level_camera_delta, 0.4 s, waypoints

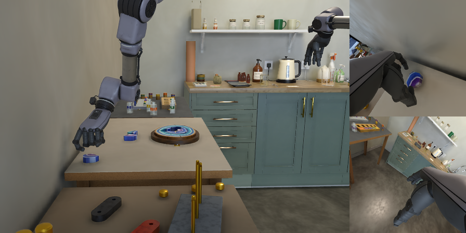R 635 73 1566, 0 100 0, -4 0 100, 96, tips 15 -12 123, 26 105 124, 5 106 125, -16 106 122, -40 102 103. L -279 336 1080, 1 100 0, 47 0 88, 30, tips 15 -15 109, 24 -77 110, 5 -44 74, -11 -40 66, -27 -38 59. Base. Camera 375, 0 20 98, 100 0 0

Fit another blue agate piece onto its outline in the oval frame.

R500500500500500500500 L496502496500497500501t500500500i500500500m500501500r500500501l500500500 B500500500
